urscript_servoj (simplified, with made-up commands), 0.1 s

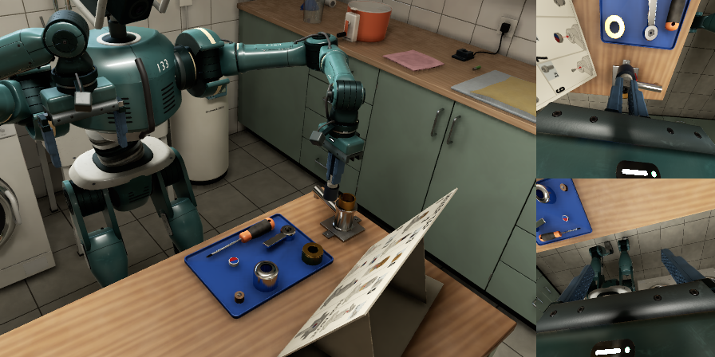R joints 126 51 -89 111 -57 108 -114, 351 -207 366, 0 0 -100, 0 -100 0, 110. L joints 104 52 -99 90 -81 91 -60, 502 291 198, 1 -2 -100, -99 13 -1, 10. Torso joints 408. Base. Camera 1101 -419 821, -63 53 -57, 62 78 5
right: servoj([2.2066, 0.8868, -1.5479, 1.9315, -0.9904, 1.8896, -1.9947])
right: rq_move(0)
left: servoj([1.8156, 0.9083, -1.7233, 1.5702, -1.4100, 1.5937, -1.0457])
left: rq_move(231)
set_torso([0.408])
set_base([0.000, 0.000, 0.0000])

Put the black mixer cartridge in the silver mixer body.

right: servoj([2.2077, 0.8863, -1.5476, 1.9303, -0.9898, 1.8911, -1.9949])
left: servoj([1.8280, 0.9826, -1.7366, 1.5072, -1.4227, 1.6141, -1.0909])
left: rq_move(255)
